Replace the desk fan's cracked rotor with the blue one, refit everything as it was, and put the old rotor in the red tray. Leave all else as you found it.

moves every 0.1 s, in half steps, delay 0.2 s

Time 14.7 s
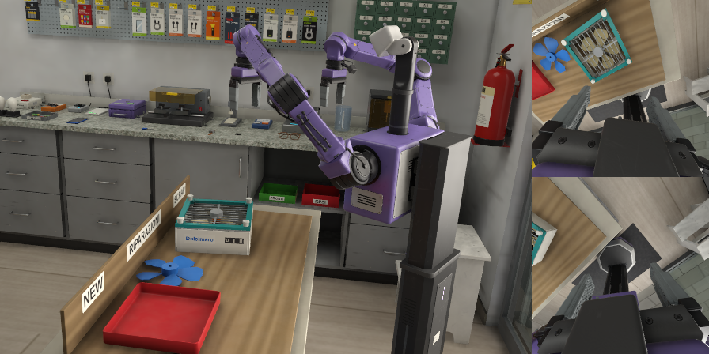C517 R564585750500600500566500576094e649554765 L484581692500600500566500575094e521555622

hold
hold
hold
hold
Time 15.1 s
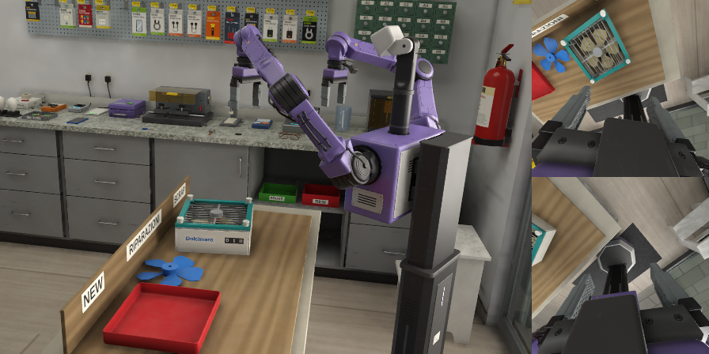C517 R564585750500600500566500575094e649554765 L485580692500600500566500575094e521555622

hold
R505502498 L496512489500496500500 B500500500
L485526480500492500500
L468548465500484500500
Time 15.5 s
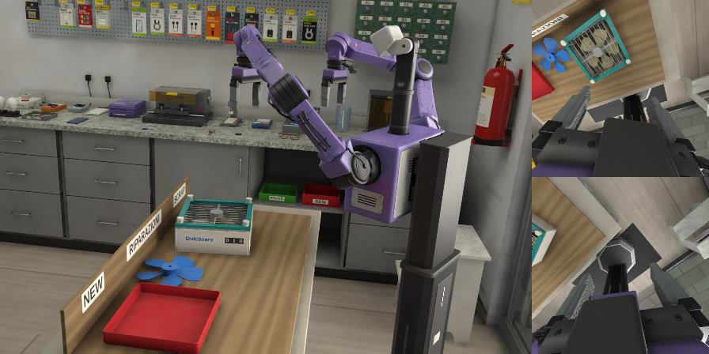C517 R564585750500600500566500576094e649554765 L485581691500600500566500576094e521555621

R504502500 L455564454500480500460
L444578446500476500460e458556449
L440582440500474500460e457560446
L439584438500472500488e460562450
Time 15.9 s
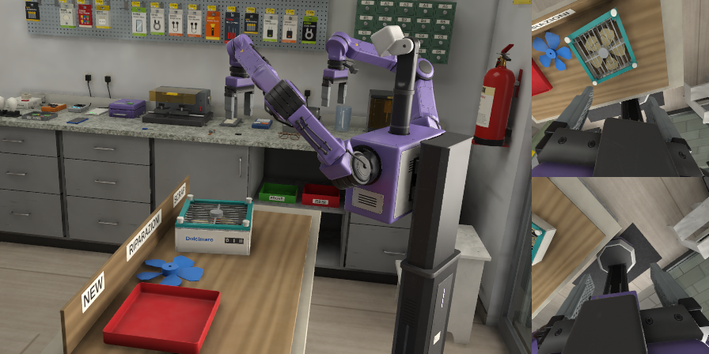C517 R565585750500600500566500575094e649555765 L477591684500600500557500582056e516561613

L442582437499472502500e467560453
L441584438499472502500e471562459
L440584440500472500500
L440584440500472500500
